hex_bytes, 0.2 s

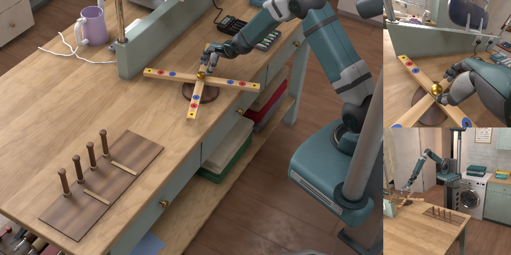R 60 1242 1553, -42 90 -6, -14 0 99, 46, tips 15 16 124, 24 78 125, 6 77 125. Camera 1358, 0 71 71, 100 -1 0

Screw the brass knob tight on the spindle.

8008008008167C77A686D800800800800800800800800800
